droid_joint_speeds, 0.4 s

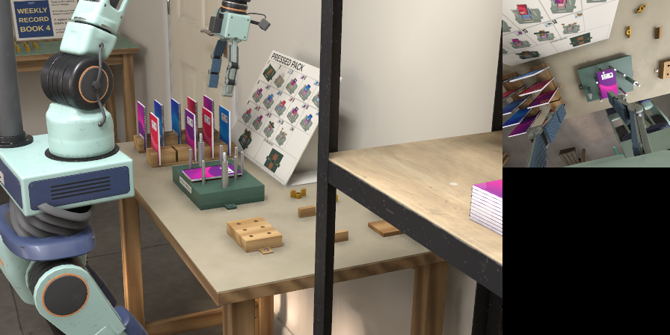R joints -20 26 3 91 5 72 28, 452 201 240, -20 3 -98, -13 -99 -1, 95. Torso joints 361. Camera -421 -1491 662, 47 82 -32, 87 -49 0

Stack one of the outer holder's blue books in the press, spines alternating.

[-0.57, -0.34, 0.03, 0.22, -0.43, -0.46, 0.78, 0.31, 0.000]
